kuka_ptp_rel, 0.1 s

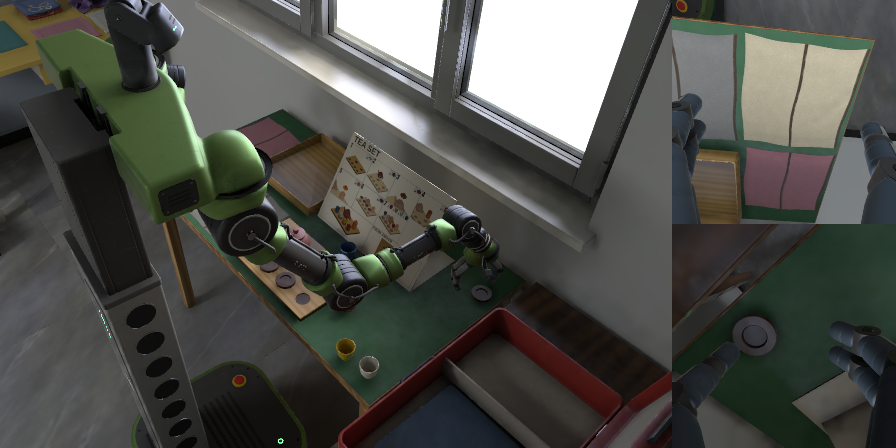R joints 7 29 72 -16 -65 -155, 696 -317 92, -1 0 -100, -87 49 1, 75, tips 0 -46 145, 12 45 147, -12 45 147. L joints 60 11 123 -22 -99 -155, 268 621 224, 0 0 -100, -9 100 0, 126, tips 0 75 145, 12 -74 147, -12 -74 147. Torso joints 595. Base. Camera -243 -979 1338, 42 59 -69, 81 -58 0

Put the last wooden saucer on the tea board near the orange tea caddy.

R: PTP_REL {A1 0.00, A2 1.85, A3 -4.90, A4 -0.57, A5 2.92, A6 1.07}
R: GRIP(75.2)
